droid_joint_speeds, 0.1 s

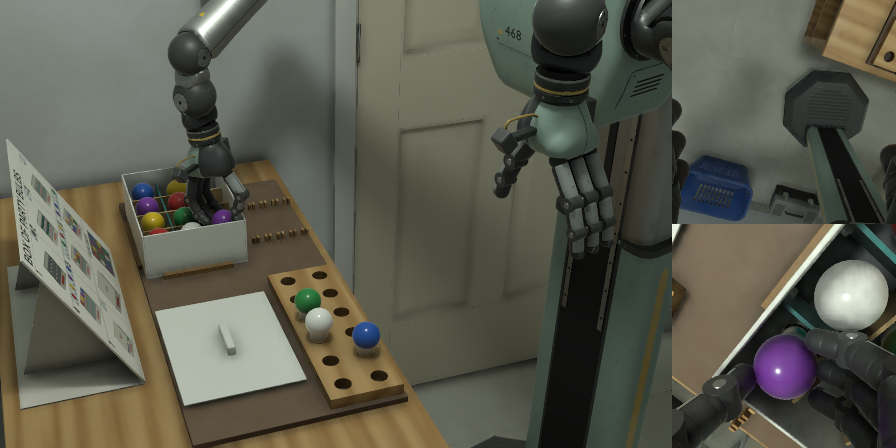R joints 80 66 -110 85 -63 9 170, 454 -445 103, -9 17 -98, 48 -86 -19, 39, tips 0 -27 144, 23 23 146, 0 29 147, -23 23 146. L joints 151 55 -130 130 -81 32 -115, 396 295 447, 0 0 -100, 0 -100 0, 126, tips 0 76 145, 23 -74 147, 0 -74 147, -23 -74 147. Torso joints 872. Base. Camera 1145 987 1014, -47 -72 -51, -84 55 0

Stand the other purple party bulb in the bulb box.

[-0.03, -0.01, 0.00, -0.02, 0.03, 0.00, -0.01, 0.81, 0.000, 0.000, 0.000, 0.000, 0.000, 0.000, 0.000, 0.000, 0.000, 0.000, 0.000, 0.000, 0.00, 0.00, 0.00, 0.00, 0.00, 0.00, 0.00, 0.00, 0.000, 0.000, 0.000, 0.000, 0.000, 0.000, 0.000, 0.000, 0.000, 0.000, 0.000, 0.000, 0.000, 0.000, 0.000, 0.00]
